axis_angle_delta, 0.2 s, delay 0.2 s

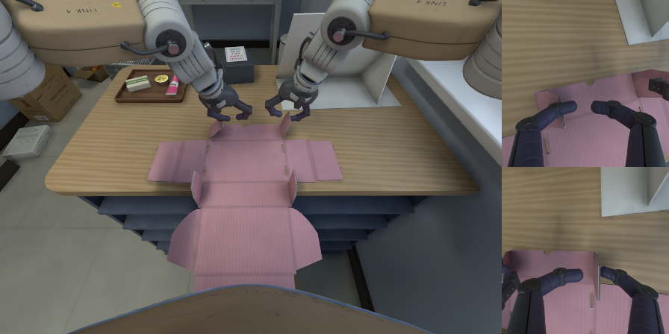R 557 -90 917, 29 22 -93, -1 -97 -23, 22, tips 0 -11 127, 0 28 138. L 547 46 918, 34 -27 -90, -17 -96 22, 19, tips 0 16 129, 0 -19 133. Base. Head 0 54. Camera 101 -1 1310, 58 0 -82, 0 -100 0

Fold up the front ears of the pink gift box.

right position: -7.0 -1.5 2.3; rotation: -0.28 0.96 -0.07 5.9; gripper: 1.4; thumb: 0.0 -0.3 0.3; index: 0.0 -1.2 -0.7
left position: 0.0 2.1 2.2; rotation: 0.46 0.88 0.12 5.1; gripper: 1.4; index: 0.0 0.4 -0.2
base: 0.0 0.0 0.0
